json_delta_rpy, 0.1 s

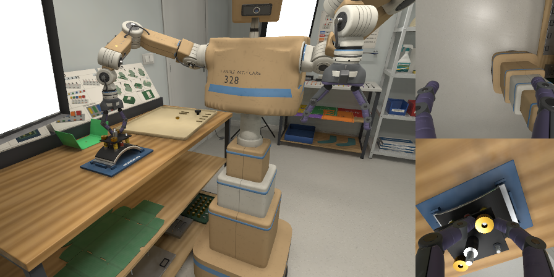R 357 -508 124, 0 0 -100, -90 44 0, 22, tips 0 -20 146, 0 19 146. L 389 332 284, 0 0 -100, 0 -100 0, 126, tips 0 75 146, 0 -74 147. Base. Camera 1069 297 485, -83 -41 -38, -44 90 -2

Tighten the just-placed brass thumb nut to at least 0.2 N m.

{"right": {"rotation": {"roll": 0.1, "pitch": 0.1, "yaw": -11.9}, "grip": 0.04, "thumb": {"thumb_x": 0.0, "thumb_y": 2.1, "thumb_z": -1.0}, "index": {"index_x": 0.0, "index_y": -3.6, "index_z": -1.4}}}
